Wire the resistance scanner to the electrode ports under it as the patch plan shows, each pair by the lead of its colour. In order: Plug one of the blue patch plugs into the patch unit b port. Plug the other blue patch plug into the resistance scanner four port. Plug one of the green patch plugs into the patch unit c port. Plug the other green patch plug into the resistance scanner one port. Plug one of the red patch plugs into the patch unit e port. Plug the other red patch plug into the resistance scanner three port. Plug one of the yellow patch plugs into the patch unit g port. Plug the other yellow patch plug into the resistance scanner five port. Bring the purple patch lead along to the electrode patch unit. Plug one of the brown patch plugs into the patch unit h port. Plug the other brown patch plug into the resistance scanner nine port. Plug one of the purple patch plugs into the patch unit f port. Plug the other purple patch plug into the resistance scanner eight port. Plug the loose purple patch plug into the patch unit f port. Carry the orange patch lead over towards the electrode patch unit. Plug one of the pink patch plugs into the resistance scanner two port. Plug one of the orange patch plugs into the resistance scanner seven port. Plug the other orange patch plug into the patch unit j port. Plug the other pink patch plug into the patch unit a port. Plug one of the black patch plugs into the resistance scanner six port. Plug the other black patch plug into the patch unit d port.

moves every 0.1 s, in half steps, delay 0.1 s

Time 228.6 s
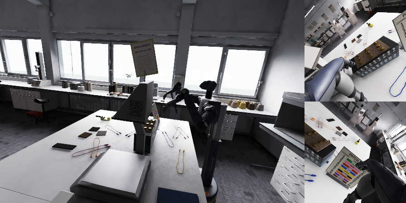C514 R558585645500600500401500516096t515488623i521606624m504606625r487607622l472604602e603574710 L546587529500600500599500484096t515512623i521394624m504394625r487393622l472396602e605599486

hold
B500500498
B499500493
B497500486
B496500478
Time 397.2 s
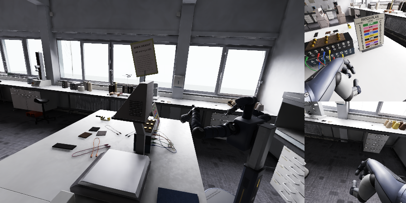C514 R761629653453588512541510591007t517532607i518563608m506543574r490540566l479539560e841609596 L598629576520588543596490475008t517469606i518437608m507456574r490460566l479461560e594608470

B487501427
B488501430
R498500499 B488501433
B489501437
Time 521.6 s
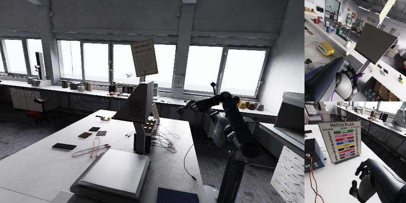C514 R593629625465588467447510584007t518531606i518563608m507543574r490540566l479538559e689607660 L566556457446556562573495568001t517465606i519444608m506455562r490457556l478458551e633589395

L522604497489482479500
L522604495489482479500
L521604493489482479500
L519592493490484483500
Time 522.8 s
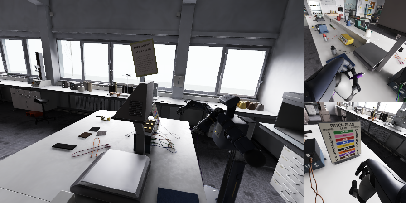C514 R593629625465588467447510584007t518531606i518563608m507543574r490540566l479538559e689608660 L575597454451577541553490584001t518466606i519444607m506455562r490457556l478458551e638598391

hold
L500500500
hold
hold
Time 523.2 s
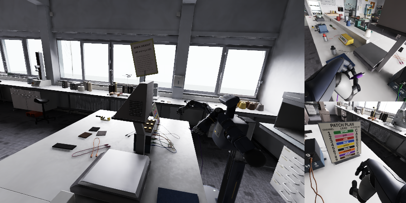C514 R593629625465588467447510584007t518531606i518563608m507543574r490540566l479538559e689608660 L575596454451577541554490584001t518466606i519444607m506455562r490457556l478458551e638597391

hold
hold
L500500500
hold
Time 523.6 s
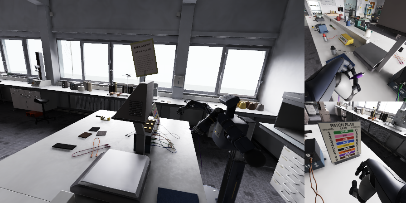C514 R593629625465588467447510584007t518531606i518563608m507543574r490540566l479538559e689608660 L574597454451577541554490584001t518466606i519444607m506455562r490457556l478458551e638598391

hold
hold
hold
hold
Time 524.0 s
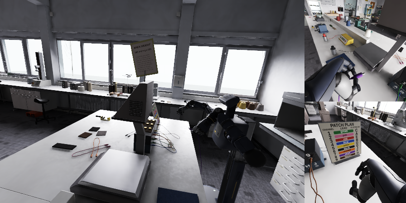C514 R593629625465588467447510584007t518531606i518563608m507543574r490540566l479538559e689608660 L574597454451577541554490584001t518466606i519444607m506455562r490457556l478458551e638598391

hold
hold
hold
hold
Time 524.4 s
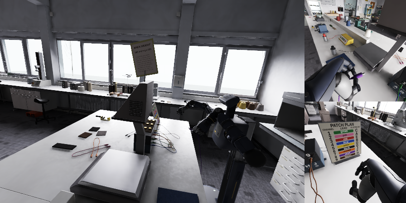C514 R593629625465588467447510584007t518531606i518563608m507543574r490540566l479538559e689608660 L574597454451577541554490584001t518466606i519444607m506455562r490457556l478458551e638598391

hold
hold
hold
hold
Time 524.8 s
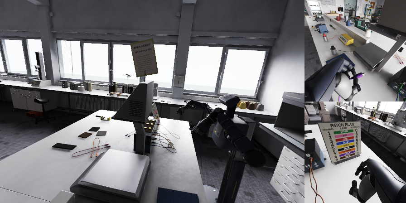C514 R593629625465588467447510584007t518531606i518563608m507543574r490540566l479538559e689608660 L574597454451577541554490584001t518466606i519444607m506455562r490457556l478458551e638598391

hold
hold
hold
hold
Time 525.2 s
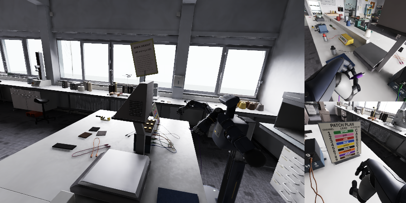C514 R593629625465588467447510584007t518531606i518563608m507543574r490540566l479538559e689608660 L574597454451577541554490584001t518466606i519444607m506455562r490457556l478458551e638598391

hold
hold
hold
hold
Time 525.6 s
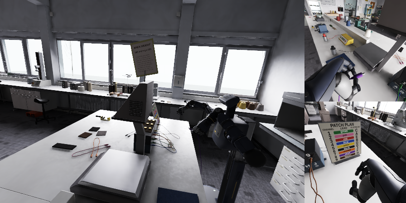C514 R593629625465588467447510584007t518531606i518563608m507543574r490540566l479538559e689608660 L574597454451577541554490584001t518466606i519444607m506455562r490457556l478458551e638598391

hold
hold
B500500494
B500500480
